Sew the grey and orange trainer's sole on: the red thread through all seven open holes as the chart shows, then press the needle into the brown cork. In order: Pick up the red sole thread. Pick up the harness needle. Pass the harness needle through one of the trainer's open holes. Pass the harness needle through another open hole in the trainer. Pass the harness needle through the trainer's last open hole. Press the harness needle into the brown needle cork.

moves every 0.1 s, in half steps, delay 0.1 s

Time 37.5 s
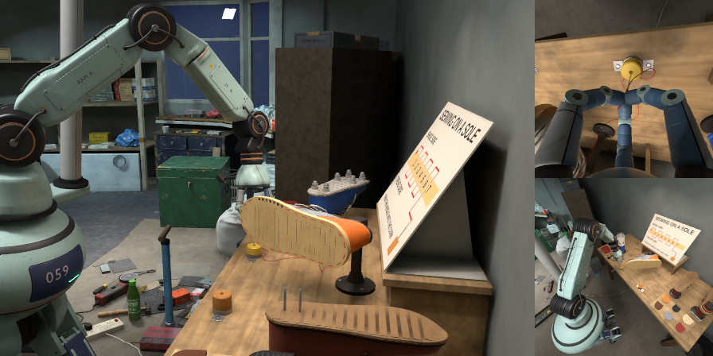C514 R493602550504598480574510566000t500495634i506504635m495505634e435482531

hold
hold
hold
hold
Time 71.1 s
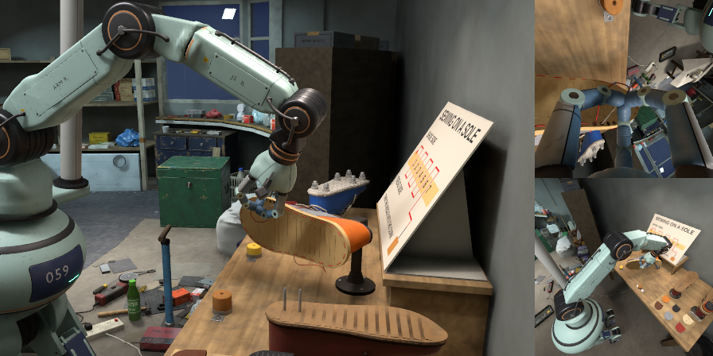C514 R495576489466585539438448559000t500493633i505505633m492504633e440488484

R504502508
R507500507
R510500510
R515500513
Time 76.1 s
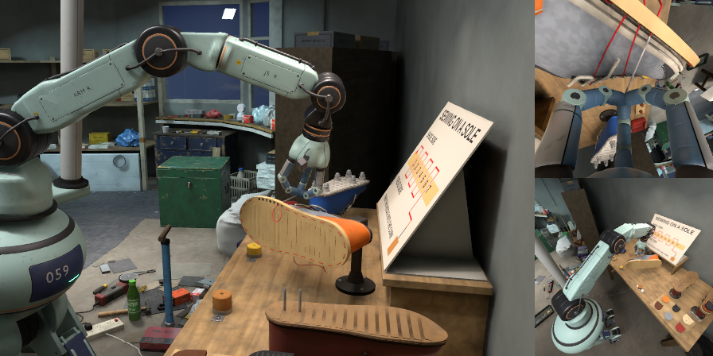C514 R519575518479595521434470569000t500494633i507505633m495503634e448495504

hold
hold
hold
hold
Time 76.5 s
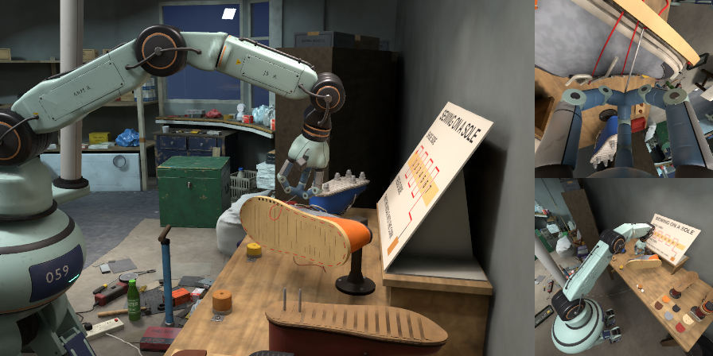C514 R519575519479595521434470569000t500494633i507505633m495504634e448495504

hold
hold
hold
hold
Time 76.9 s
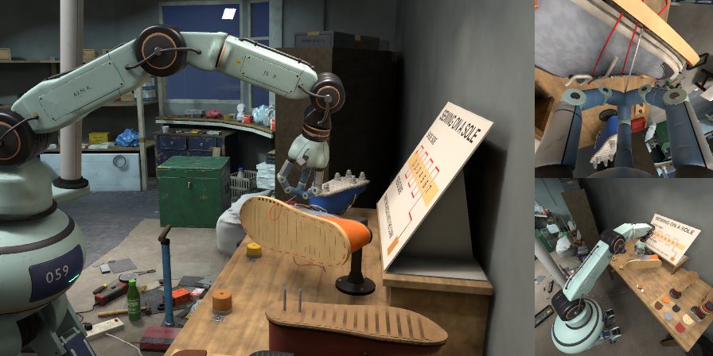C514 R519575518479595521434470569000t500494633i507505633m495504634e448495504

hold
R499500497t500504497i495497496m505496495
R498500496t500503498i496497497m504497496
R498498496
R498498496
R501500496
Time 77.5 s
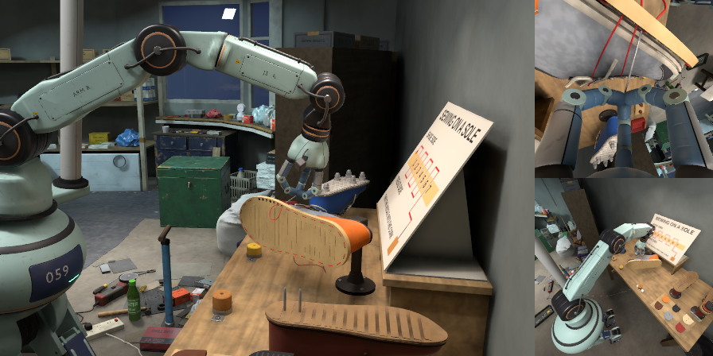C514 R518575518479595521434470569000t500494633i507504633m494504634e448495503

R505500496
R509498494
R513498492
R513500492
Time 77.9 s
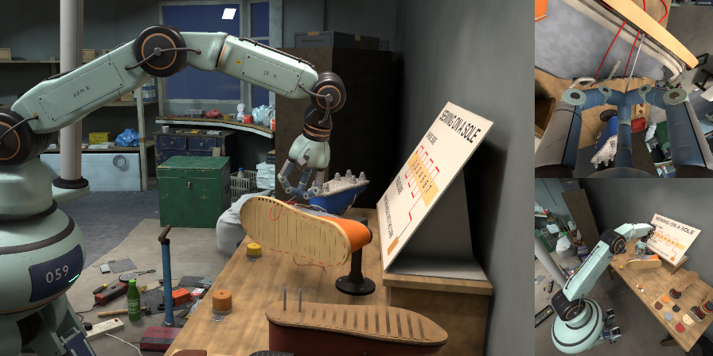C514 R520575517479595521434470569000t500494633i507504633m494504634e449497503

R511500491
R511498488
R511498488
R510500490
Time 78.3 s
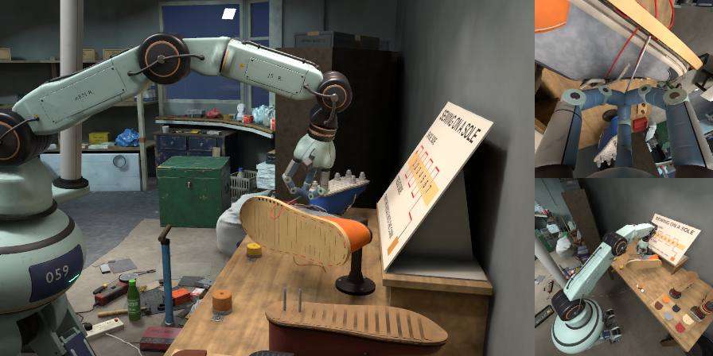C514 R522575514479595521434470569000t500494633i507504633m494504634e450501502

R507500493
hold
hold
hold
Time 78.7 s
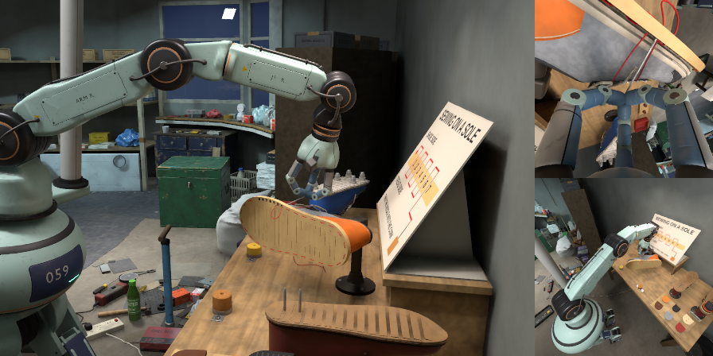C514 R524575513479595521434470569000t500494633i507505633m494504634e451502501

hold
hold
hold
hold
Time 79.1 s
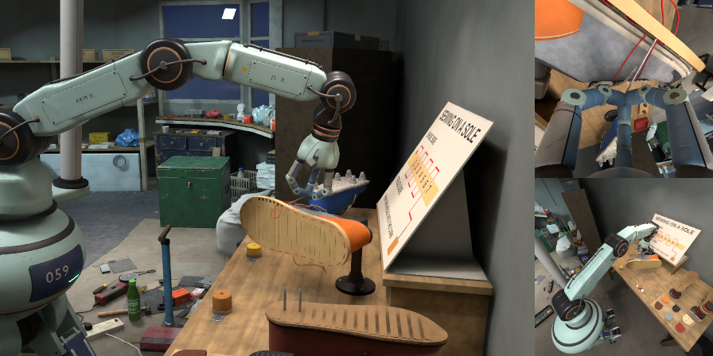C514 R524575513479595521434470569000t500494633i507505633m494504634e451502501

hold
hold
hold
hold
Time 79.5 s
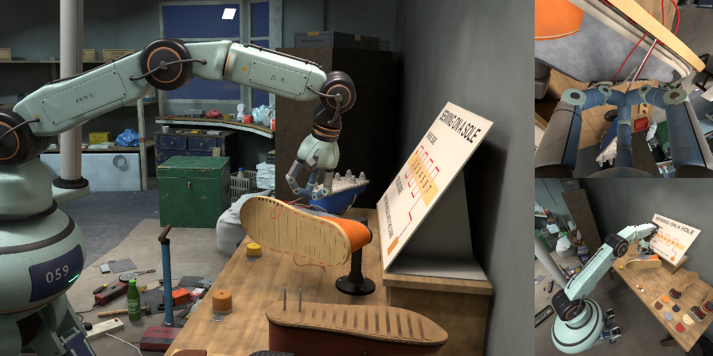C514 R524575513479595521434470569000t500494633i507505633m494504634e451502501

hold
hold
hold
hold
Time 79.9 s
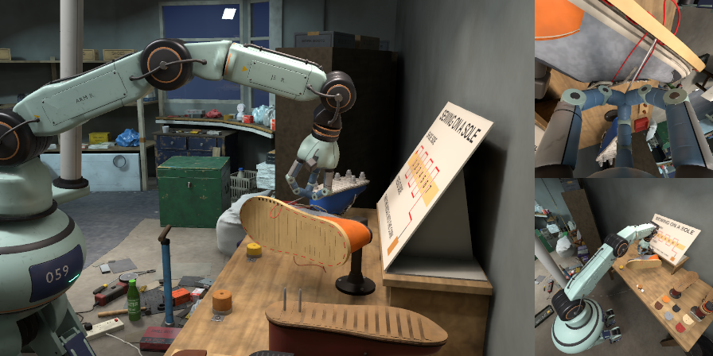C514 R524575513479595521434470569000t500494633i507505633m494504634e451502501

hold
hold
hold
hold
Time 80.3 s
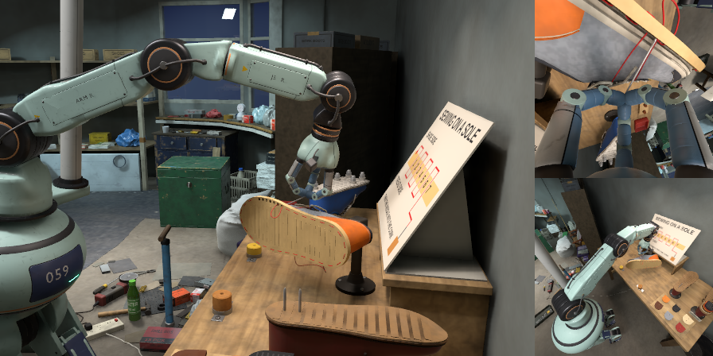C514 R524575513479595521434470569000t500494633i507505633m494504634e451502501

hold
hold
hold
hold
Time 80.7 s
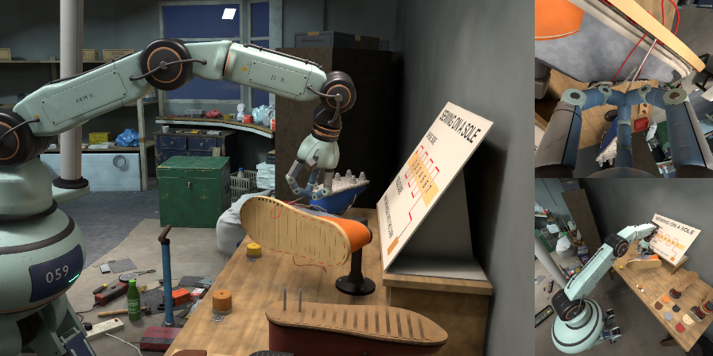C514 R524575513479595521434470569000t500494633i507505633m494504634e451502501

hold
hold
hold
hold
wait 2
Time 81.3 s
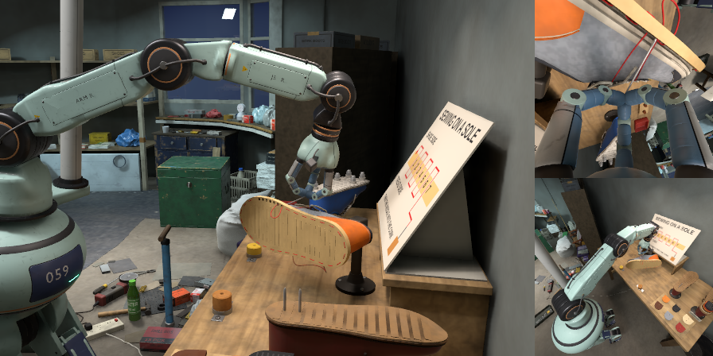C514 R524575513479595521434470569000t500494633i507505633m494504634e451502501

hold
hold
hold
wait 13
R502500497
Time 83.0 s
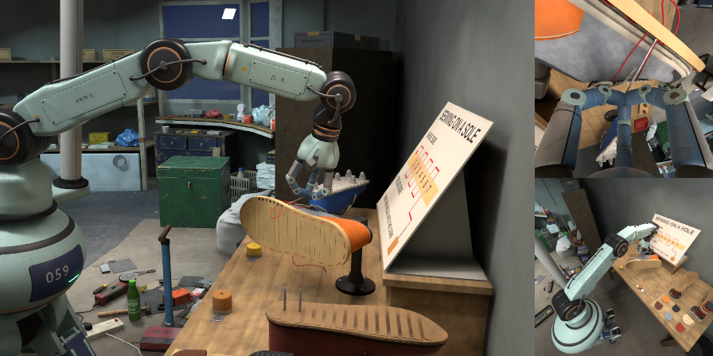C514 R524575513479595521434470569000t500494633i507505633m494504634e451502501

R503500495
R505498493
R503498495
R499500494
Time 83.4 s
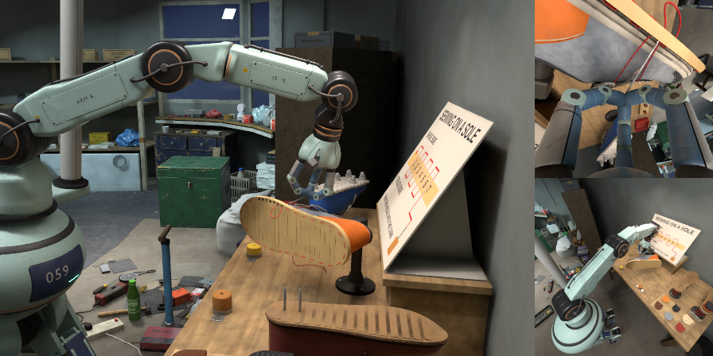C514 R524574512479595521434470569000t500494633i507505634m494504634e452504501

R497502493
R496502492
R495502494
R493500493
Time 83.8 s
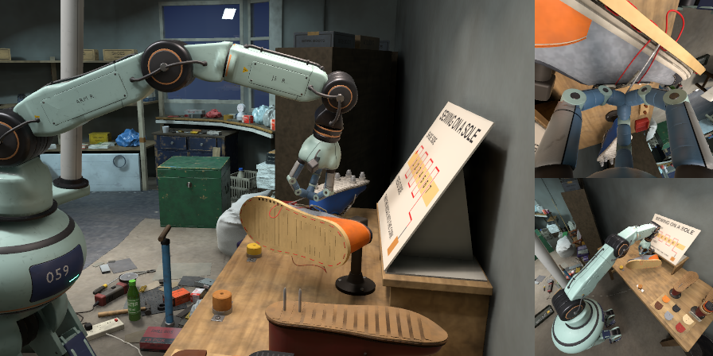C514 R524575511479595522434470569000t500494633i506505633m494504634e451503500

R491500489
R489500488
R489502488
R489500488
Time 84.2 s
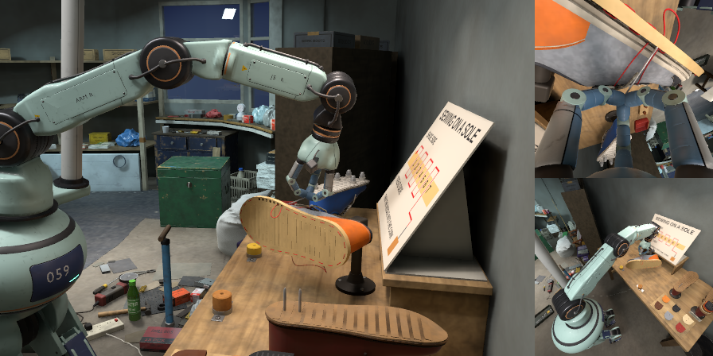C514 R523575511480595522434470569000t500493634i505505634m492504634e451501500

hold
hold
R496500495500500500500
hold
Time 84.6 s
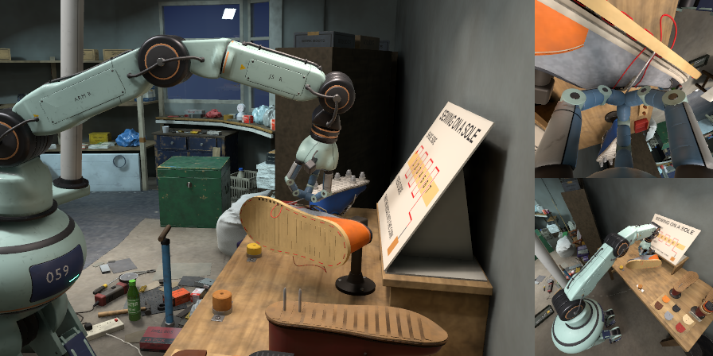C514 R523575510480595522434470569000t500493634i505505634m493504634e450501500

hold
hold
hold
hold
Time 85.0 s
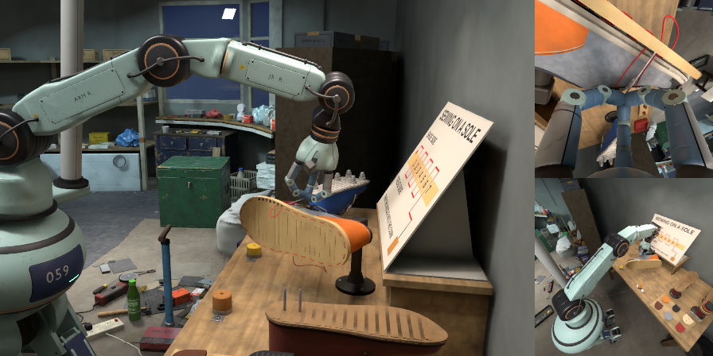C514 R523575510480595522433470569000t500493634i505505634m493504634e450500500

hold
hold
hold
hold
